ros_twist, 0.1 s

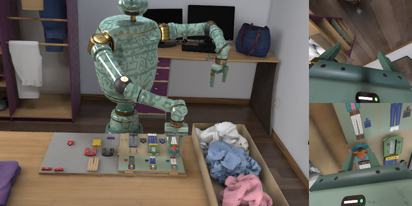R 585 -178 67, 0 -1 -100, -67 -74 1, 40. L 456 327 239, 0 0 -100, 0 100 0, 110. Base. Camera 1563 -1374 1042, -62 65 -43, 71 71 6

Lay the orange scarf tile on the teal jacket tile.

right_twist: {linear: {x: 0.004, y: 0.000, z: -0.016}, angular: {x: 0.00, y: 0.00, z: 0.00}}
right_gripper: {position: 0.034}
left_twist: {linear: {x: 0.000, y: 0.000, z: 0.000}, angular: {x: 0.00, y: 0.00, z: 0.00}}
left_gripper: {position: 0.110}
cmd_vel: {linear: {x: 0.000, y: 0.000}, angular: {z: 0.00}}
